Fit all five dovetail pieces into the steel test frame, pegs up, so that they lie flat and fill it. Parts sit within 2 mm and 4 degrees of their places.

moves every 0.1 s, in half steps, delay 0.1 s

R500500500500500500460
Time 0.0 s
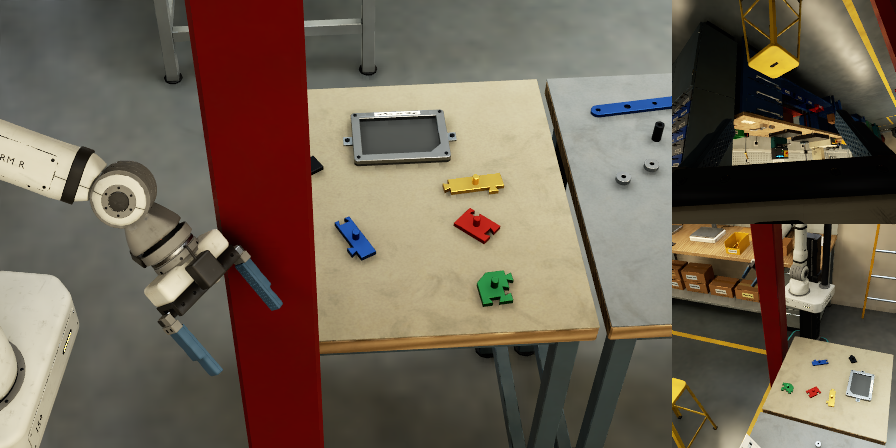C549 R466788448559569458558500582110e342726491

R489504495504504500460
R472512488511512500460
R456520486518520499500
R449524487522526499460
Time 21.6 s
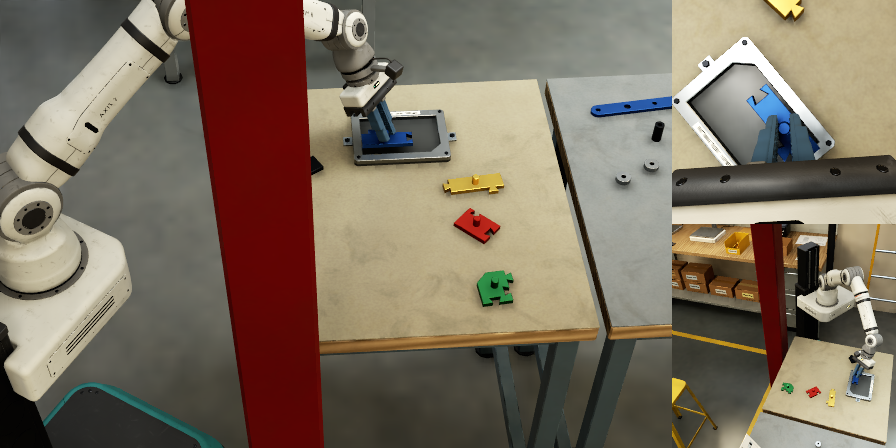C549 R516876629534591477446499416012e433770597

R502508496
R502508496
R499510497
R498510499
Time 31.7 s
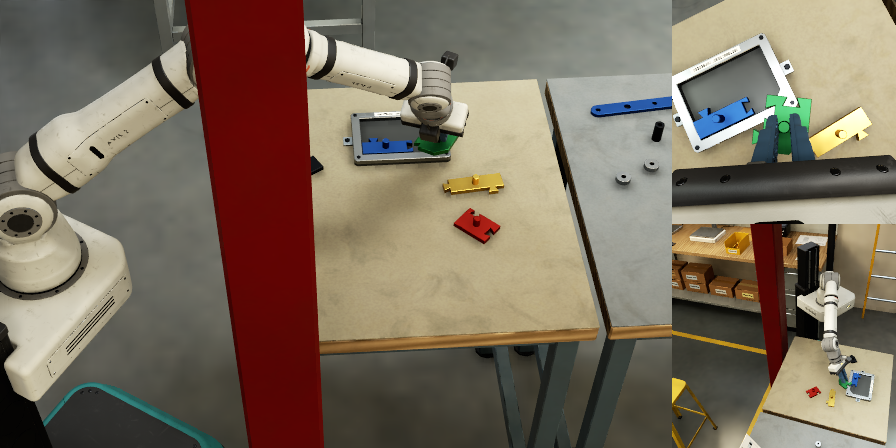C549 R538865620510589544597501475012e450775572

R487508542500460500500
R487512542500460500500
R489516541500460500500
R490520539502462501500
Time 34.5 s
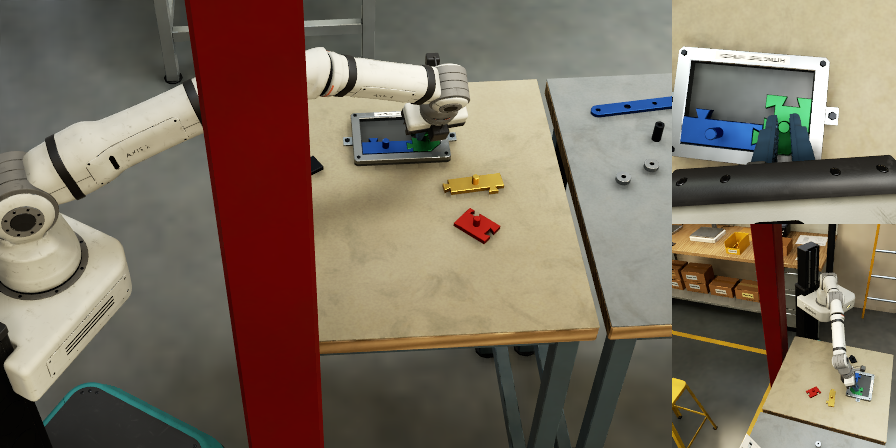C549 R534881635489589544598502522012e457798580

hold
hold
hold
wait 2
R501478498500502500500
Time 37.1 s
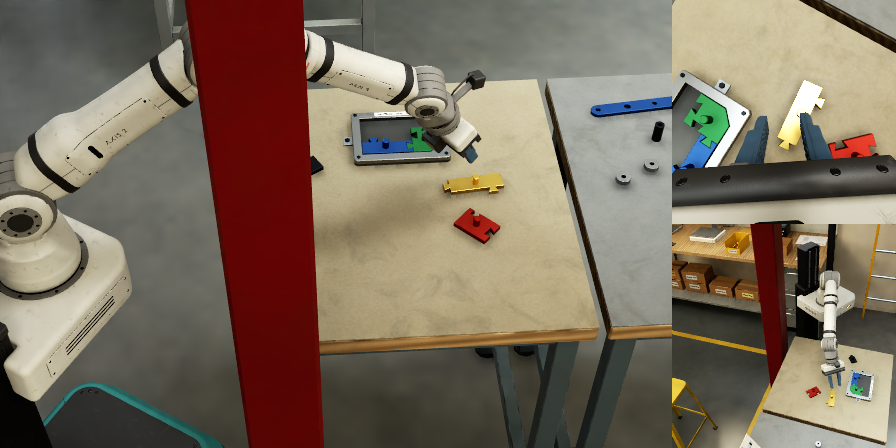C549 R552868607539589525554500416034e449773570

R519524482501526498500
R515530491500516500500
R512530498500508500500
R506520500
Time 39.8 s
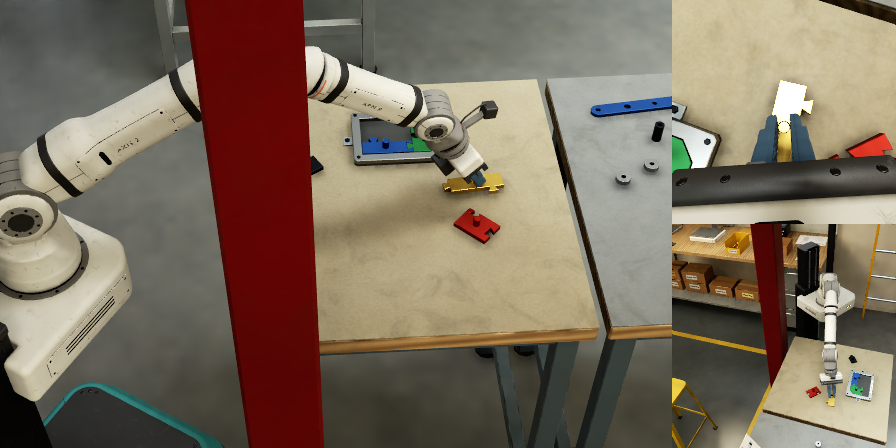C549 R557878607541589521545500411013e453782573

R488444514500502500500
R476446531
R464446550500504500500
R451454566500506500500
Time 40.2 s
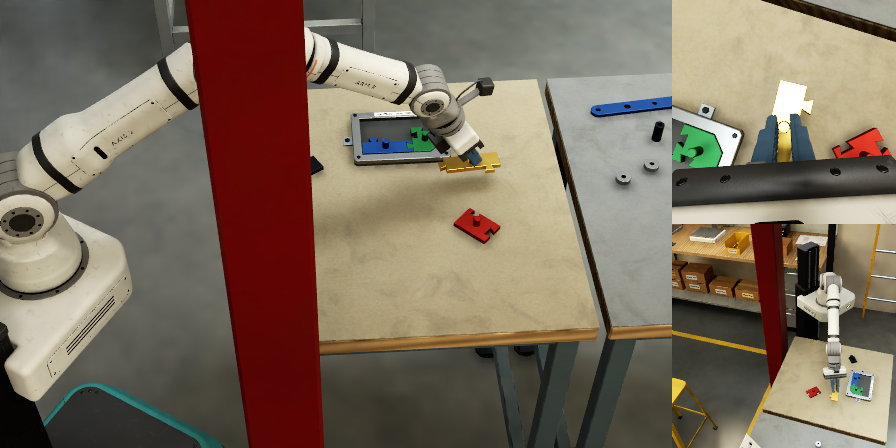C549 R551868614542589520543500410013e448775575

R443466578500506500500
R438478585500506500500
R436486586500506500500
R436498586500506500500
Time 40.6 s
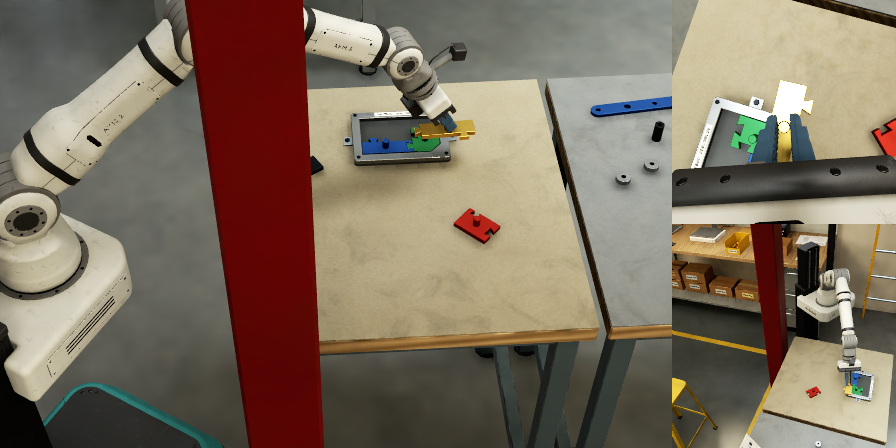C549 R539864631543589517539499408013e441769583

R439510583502506501500
R449522570502506501500
R460528553
R475532533500502500500
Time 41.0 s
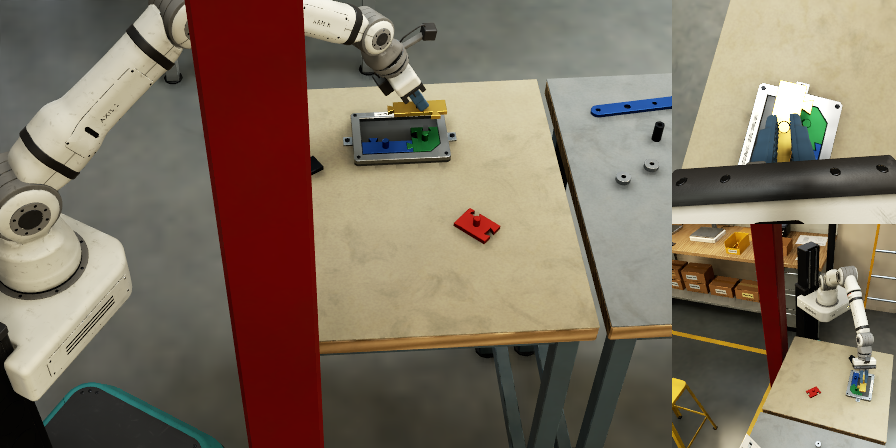C549 R530869644543589516536500407013e436769591

R485532520
R492534510
R495532502
R498522499
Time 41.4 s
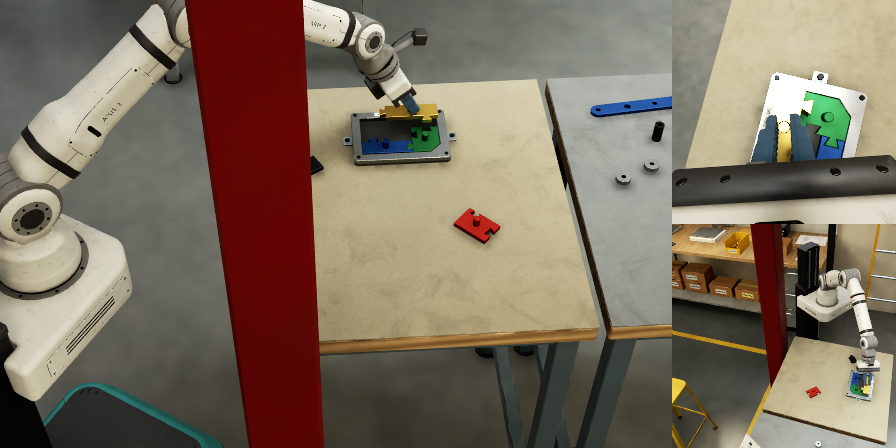C549 R528875646543589516536500407013e437772594

hold
hold
hold
hold
R500500500501502498500
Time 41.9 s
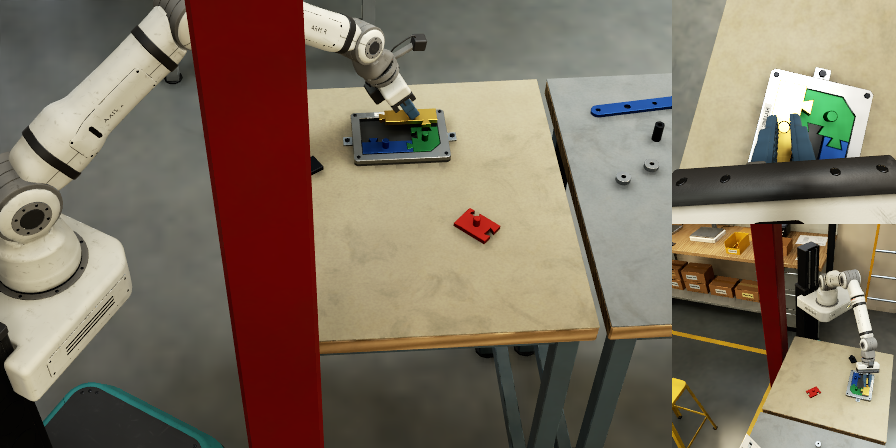C549 R529876646543589516536500407013e438773594

R500502500
R500506500
R501506498
R501506498
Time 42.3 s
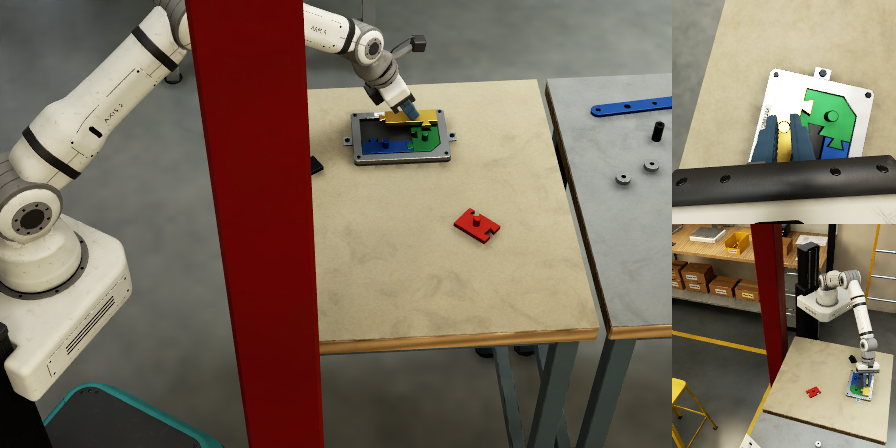C549 R529878646544588516535500406013e438774595

R498506499
R498506499
R498508499
R500508500
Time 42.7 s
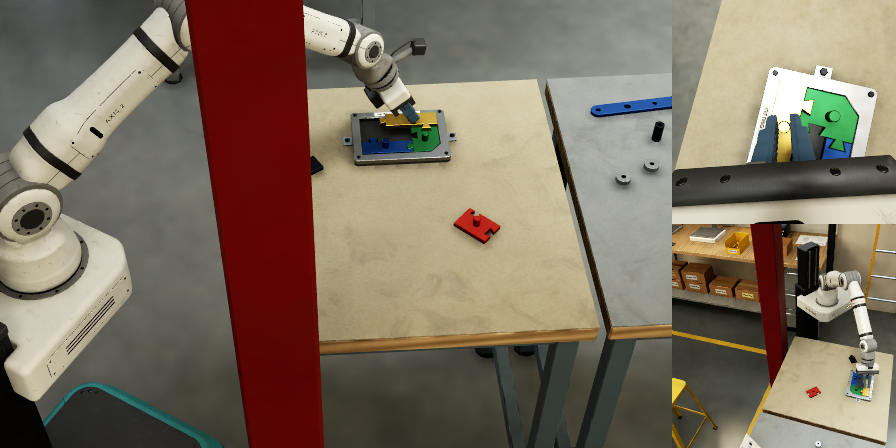C549 R529880646544588516535500406013e438774595

R500506500
R500504500
hold
hold
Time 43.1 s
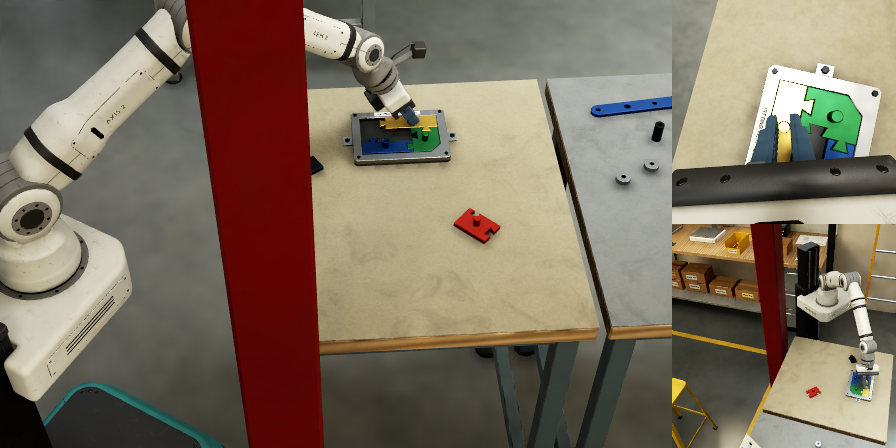C549 R529881646544588516535500406013e439775595

R498500499500500500515
hold
R500498500
R500498500
hold
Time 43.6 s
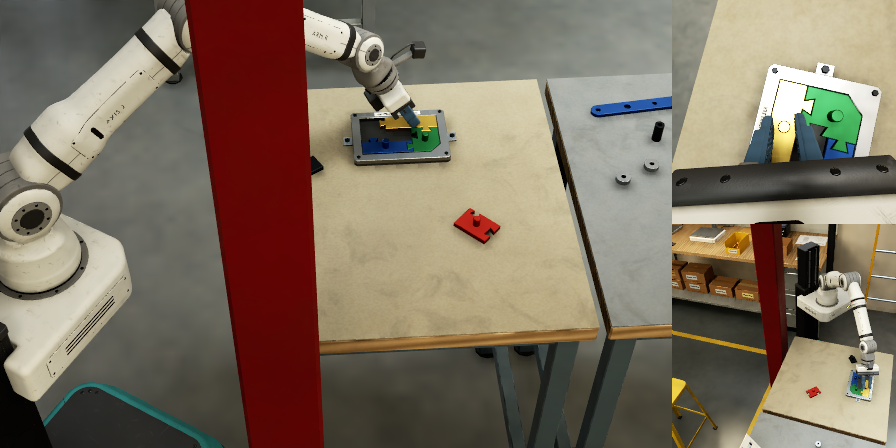C549 R529881646544588516535500406028e439775595

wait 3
R501484498
R500468496500500500507
R502458490500498500500
R506462481
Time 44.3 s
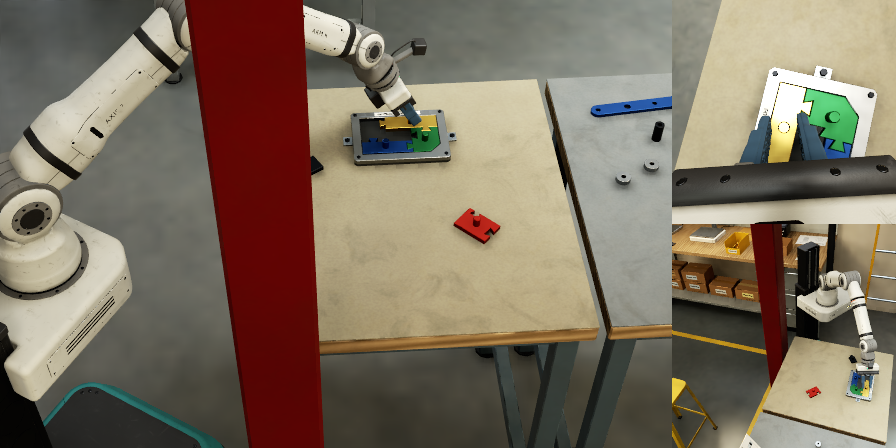C549 R529877646544588516535500406028e437772594

R514462462500494500500
R518462442500492500500
R525466419500490500500
R531472407500488500500
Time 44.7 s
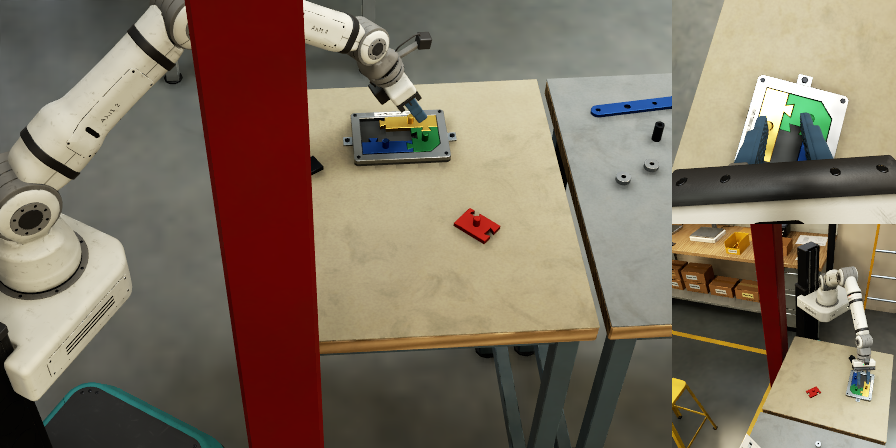C549 R532868635543588518540500408035e437767587

R535480400499486502500
R534486397499486502500
R534492397500486500500
R534496397500486500500
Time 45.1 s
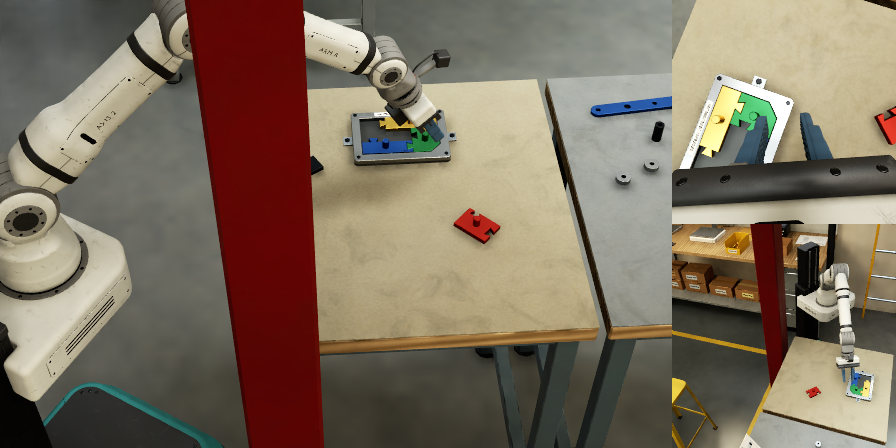C549 R539865614540589523549500413035e440764575

R535500395500484500500
R537504396498484499500
R538508399498486499500
R537512403499486502500
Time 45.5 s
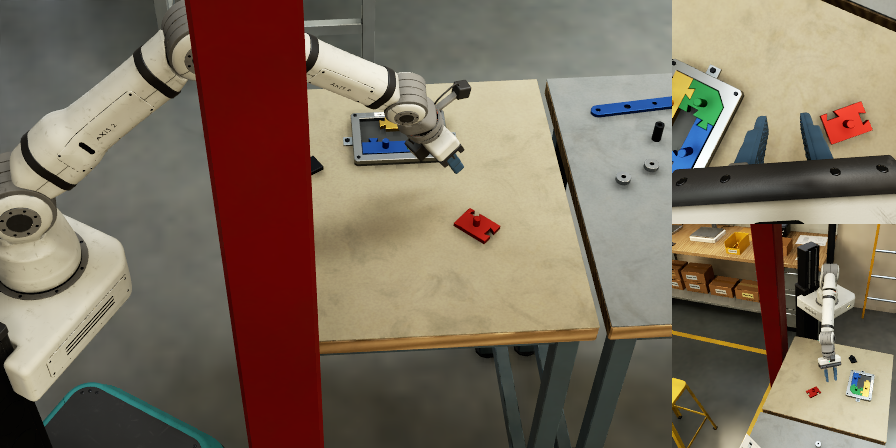C549 R546866593538589527558500418035e445766563

R532518418499488502500
R527522435500490500500
R518522462
R513520479
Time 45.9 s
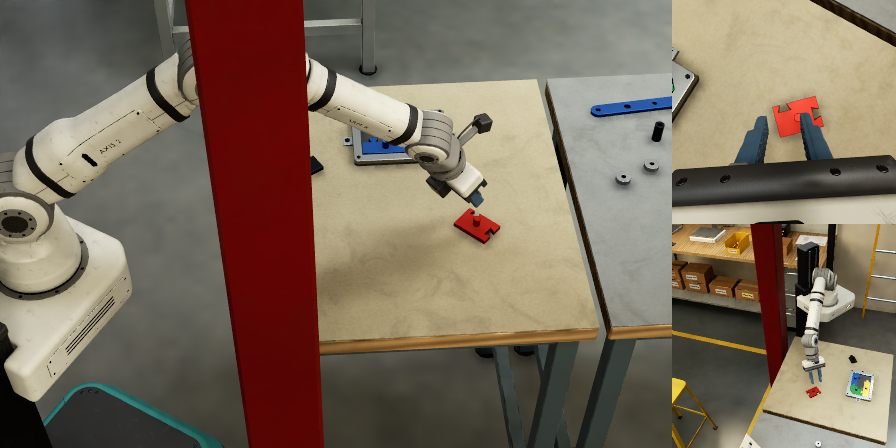C549 R551869580535589529563500422035e450771556

R509524493498498499500
R507524499
R504516500500500500500
hold
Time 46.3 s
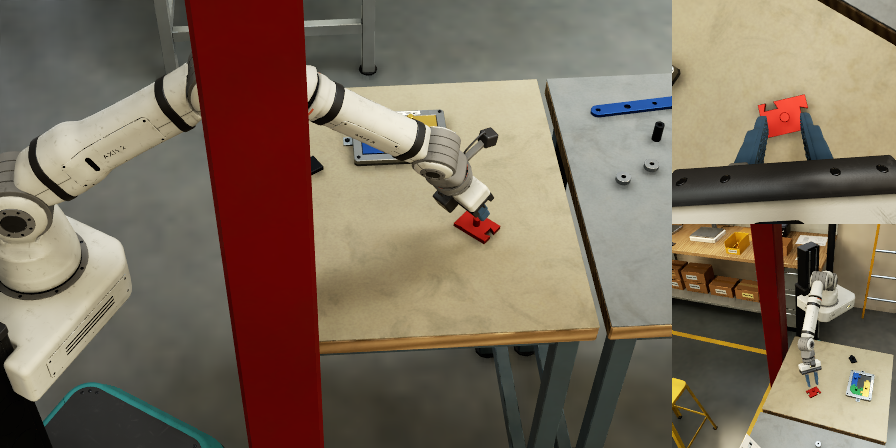C549 R553874579535589529564500423035e452775555

hold
hold
R505518504
R508534508
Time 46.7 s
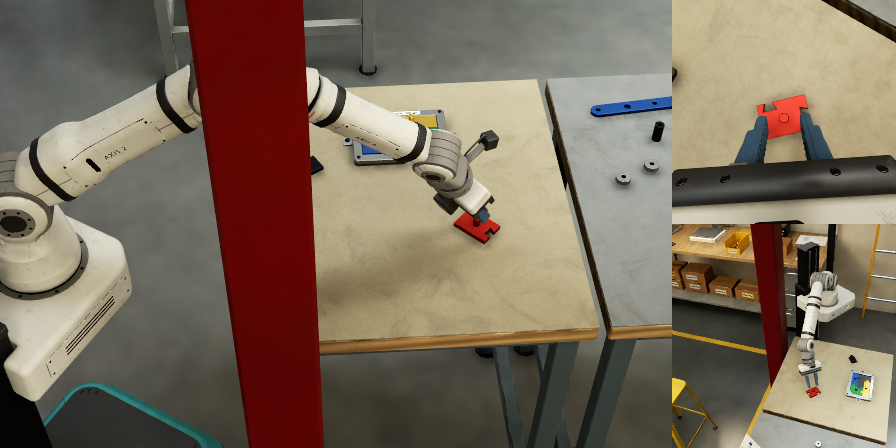C549 R554876579535589529564500423035e453775555

R510544508
R508534508
R505520504
hold
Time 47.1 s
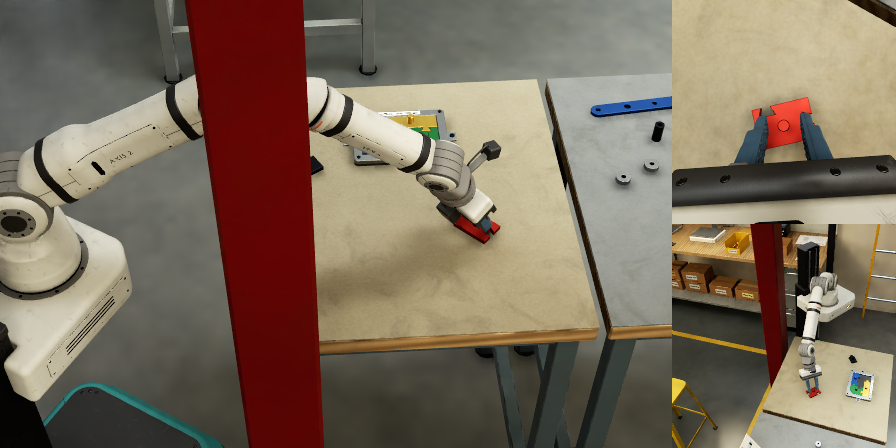C549 R555882581535589529564500423035e455781556

hold
R500498500500500500466
hold
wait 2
R498498499
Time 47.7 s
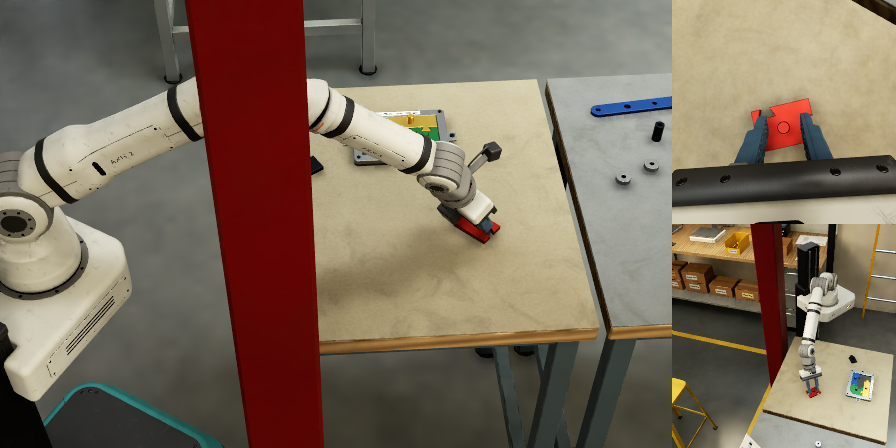C549 R555882581535589529564500423035e456781556

hold
hold
hold
hold
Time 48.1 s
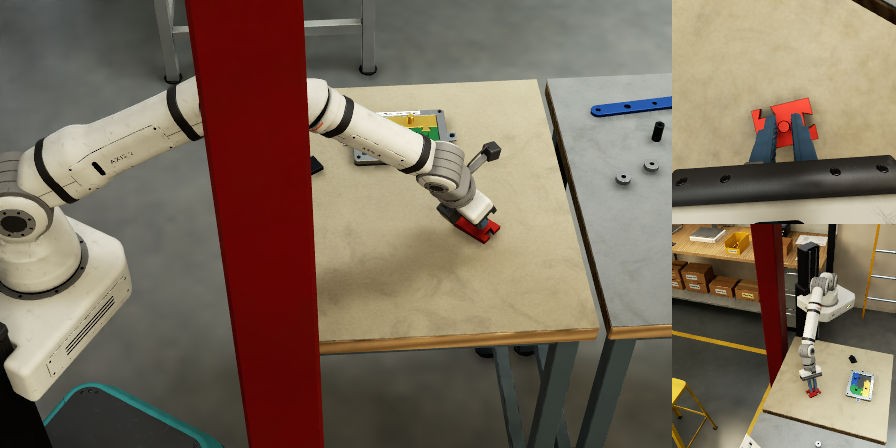C549 R555882581535589529564500423012e455780556

hold
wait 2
R499482502
R497464503
R492452510500504500500
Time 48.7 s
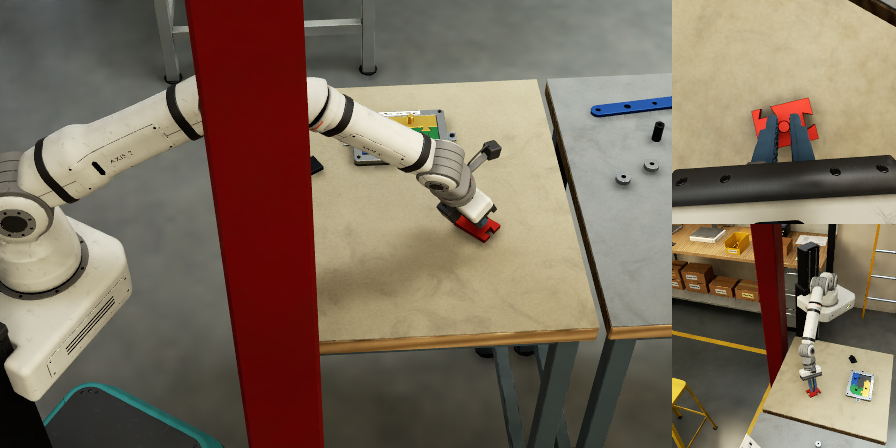C549 R555879581535589529564500423012e454779556

R484454517500508500500
R474454537500514500500
R460454553500520500500
R446460571500526500500
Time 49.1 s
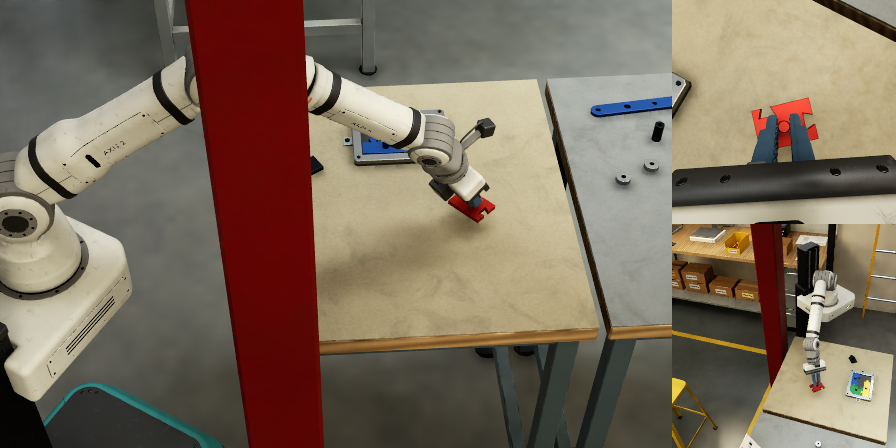C549 R550870587538589526556500417012e448770561

R439468578500530500500
R434476585500532500500
R433482587500532500500
R433488587500534500500
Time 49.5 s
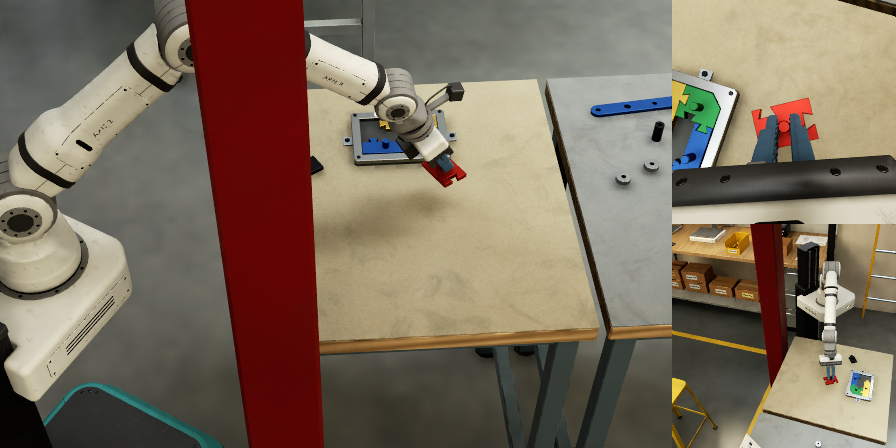C549 R536864606543589515535499406012e438760571

R433492587500534500500
R435496588502534501500
R433502587502534501500
R433510587502534501500
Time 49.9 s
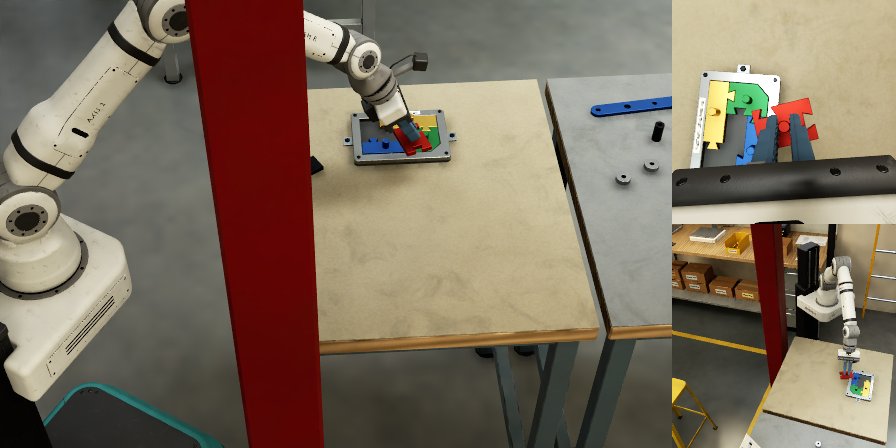C549 R524864622546589506515499401012e430757583

R434516585500534500500
R443524574499530502500
R455530561500524500500
R470532540502516501500
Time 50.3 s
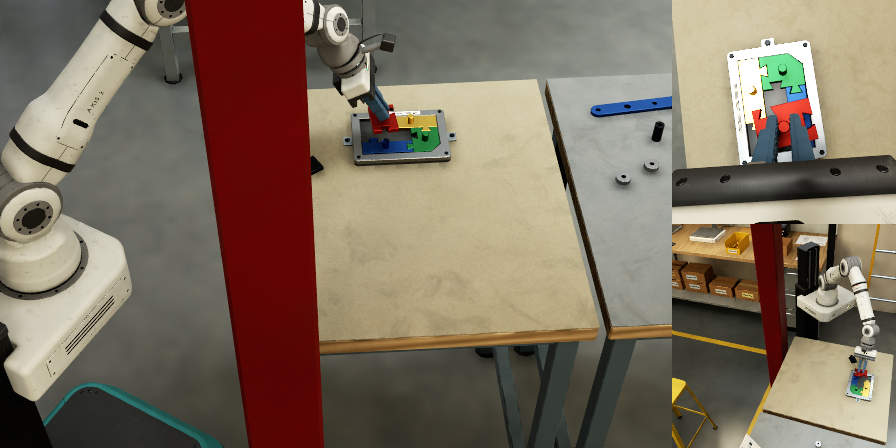C549 R512869638546589496492499400012e426760594

R482530523502510501500
R492532510
R496534505500502500500
R498522504
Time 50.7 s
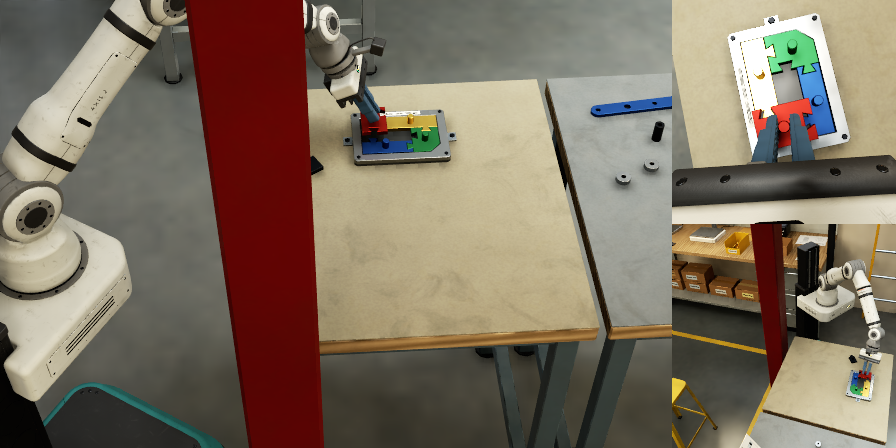C549 R510876641545589494489499401012e427764598

hold
R500498500
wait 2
R498500499
R498502499
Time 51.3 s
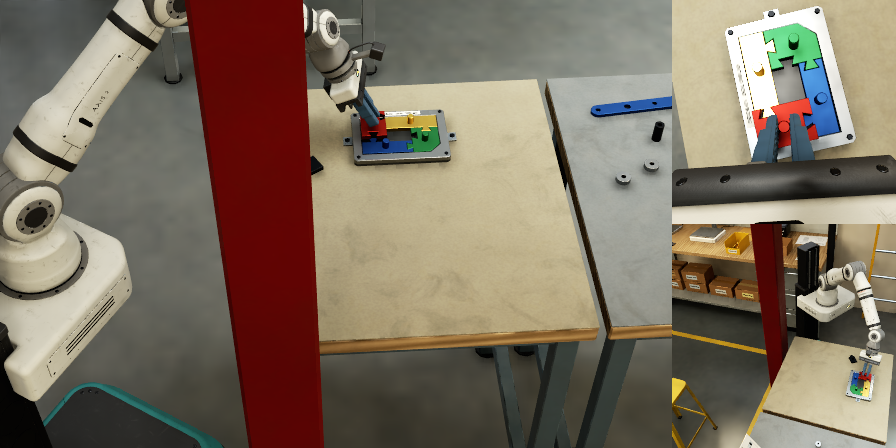C549 R510876641545589494489499401012e427765598

R500506500
R500508500
R500510500
R500508500
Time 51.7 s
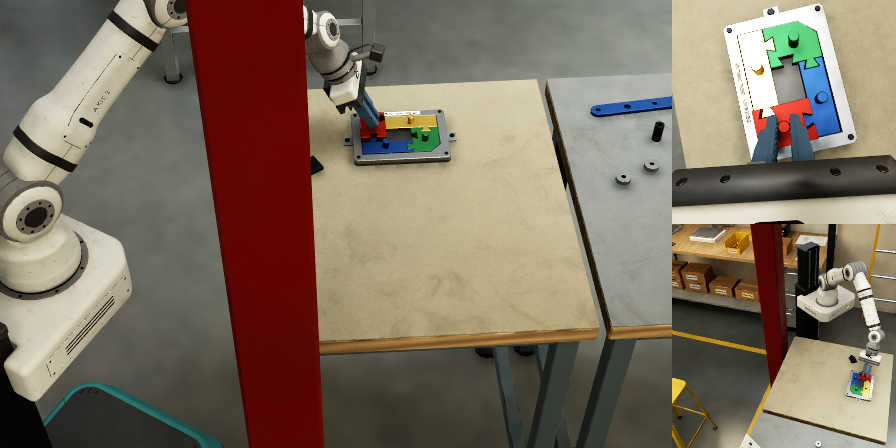C549 R510878641545589494489499401012e428765599

R500508500
R500508500
R500510500
R500510500
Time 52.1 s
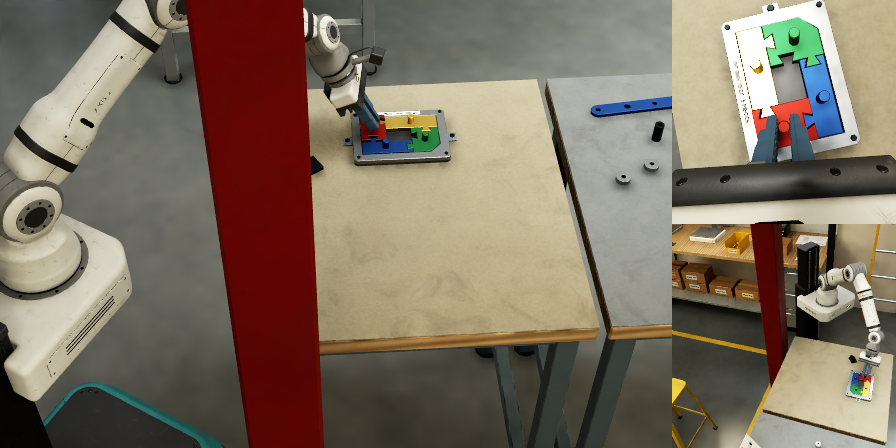C549 R510880641545589494489499401012e429767599

R500506500
R498502499
hold
hold
R500502500500500500515
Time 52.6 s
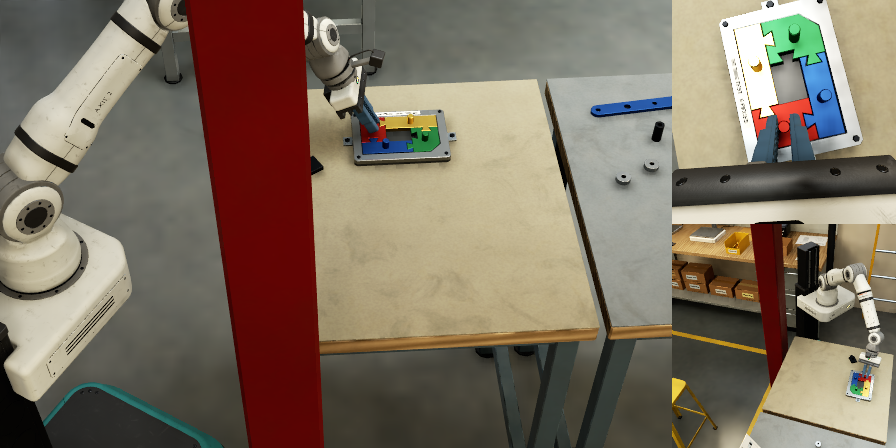C549 R510881641546589494489499401012e429767600

R500500500
hold
hold
hold
hold
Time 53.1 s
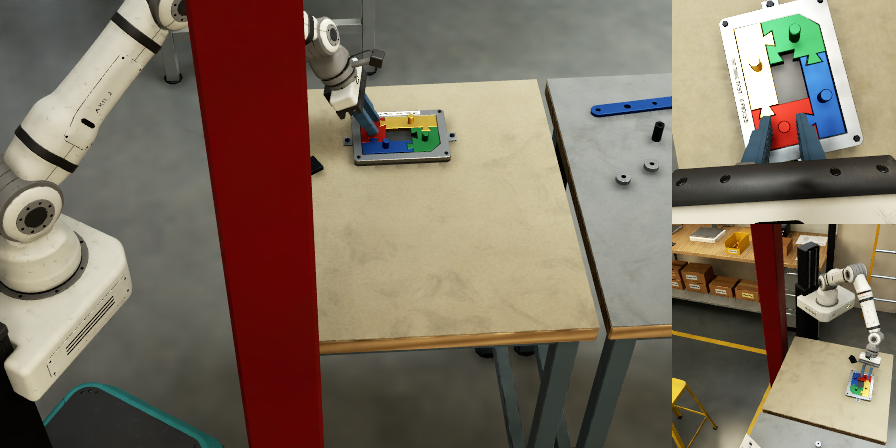C549 R510881641546589494489499401027e429767600

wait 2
R499480497
R495460496500502500507
R488448493500506500500
R479452489500510500500
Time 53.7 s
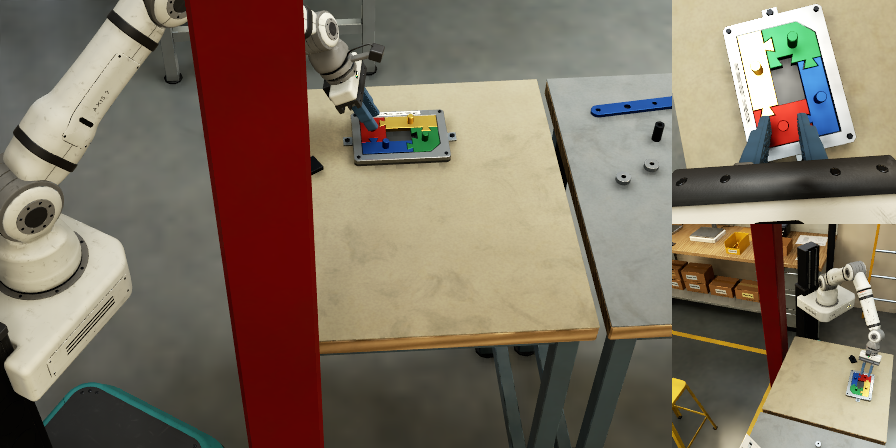C549 R509873640545589493487499401034e426763598

R460456477501518503500
R441458464501526503500
R424466453500534504500
R418478448500538504500
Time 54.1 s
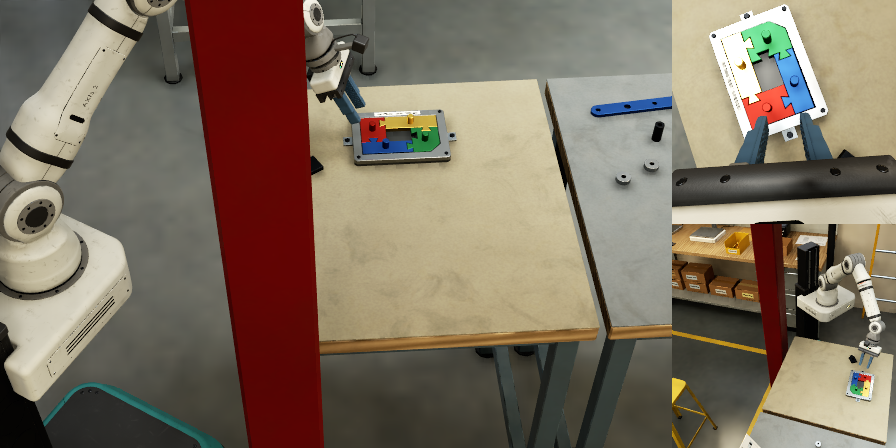C549 R496865633542590486468500405034e419754594

R414494447502540505500
R415504445503538503500
R426514449503534503500
R442522458500530504500
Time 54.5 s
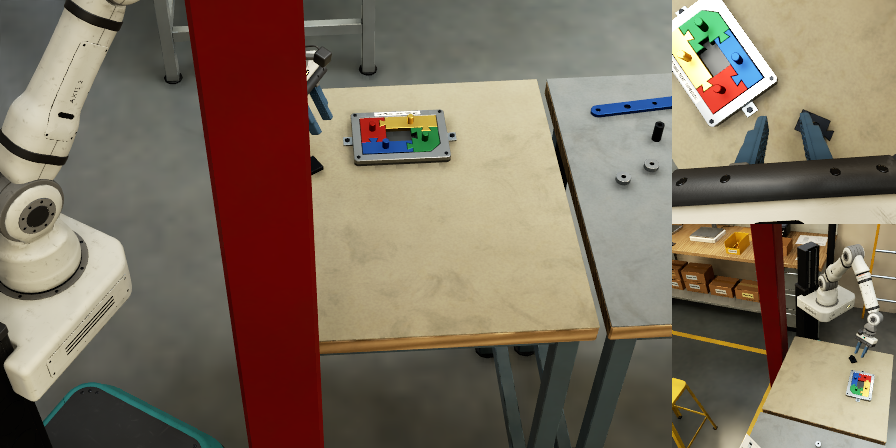C549 R480867622535591478446501416034e412747590

R462526471500520504500
R479526483501512503500
R494528489
R499530491500504500500
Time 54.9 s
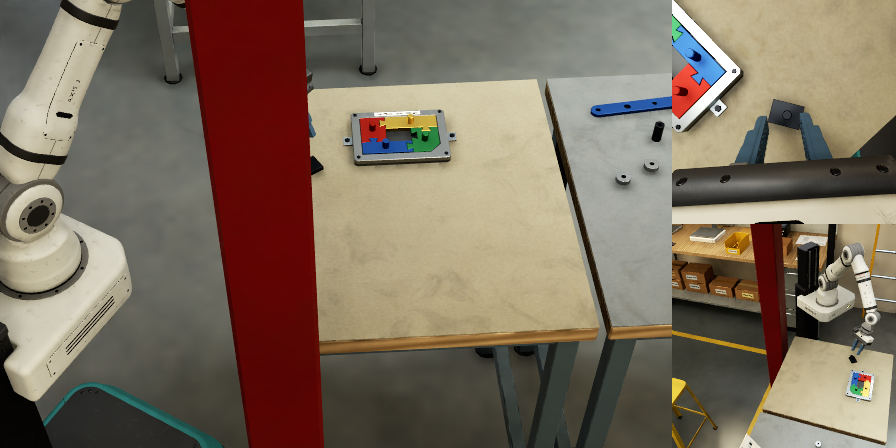C549 R476871619532591476439500421034e412748591

R502520494
hold
hold
hold
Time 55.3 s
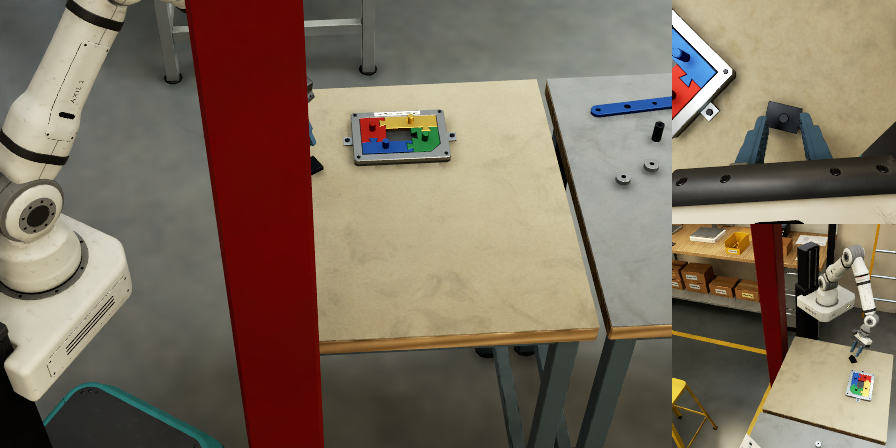C549 R477874618532591475438500421034e413749592

hold
R505518498
R509536495
R509544493
R509536495500498500500
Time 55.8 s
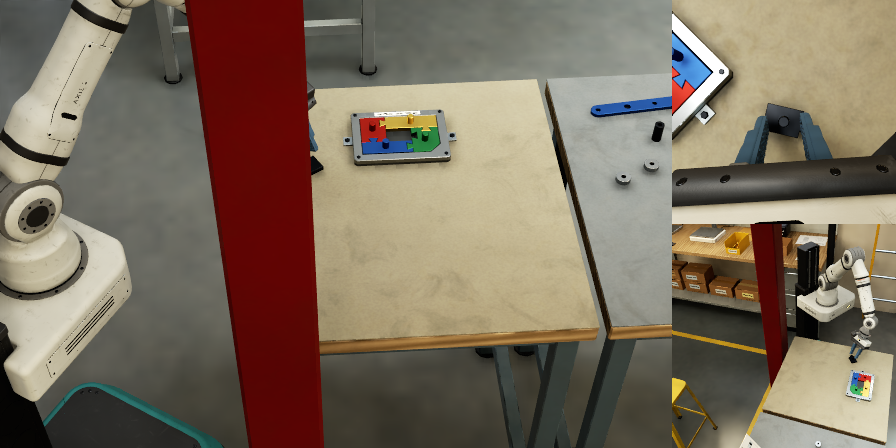C549 R478880617532591475438500421034e416752594

R503520497
hold
R500500500
R498500499500500500466
hold
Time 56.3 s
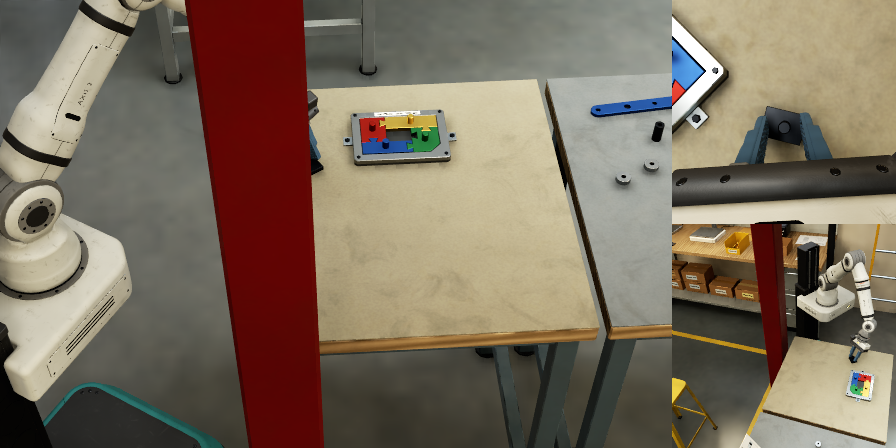C549 R478882617532591475439500421034e418754594

R500500500
hold
hold
hold
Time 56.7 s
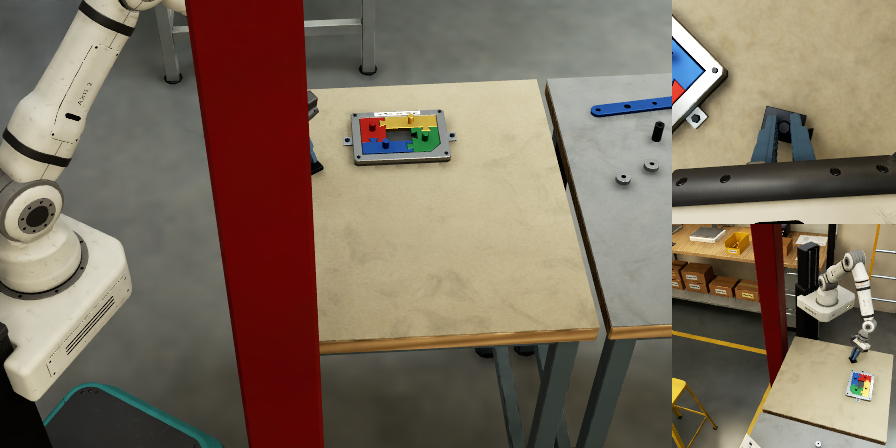C549 R478882617532591475439500421013e418754594

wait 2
R502478501500498500500
R504456502500494500500
R509444504500482500500
R515450506500472500500
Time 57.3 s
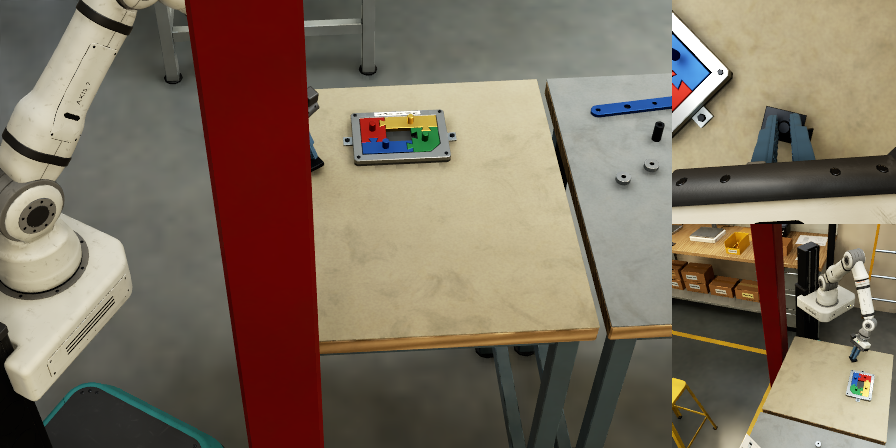C549 R479877617533591476441500419013e415750591

R521460511500464500500
R523468512500460500500
R523476512498460499500
R526482511501460498500
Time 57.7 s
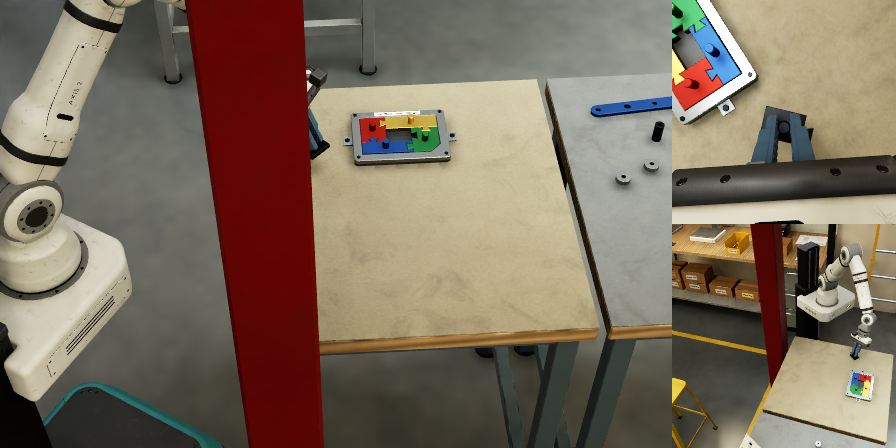C549 R483869619538592485464500407012e413746587

R525484513501460498500
R523486512500458500500
R523488512500458500500
R524490510500460500500
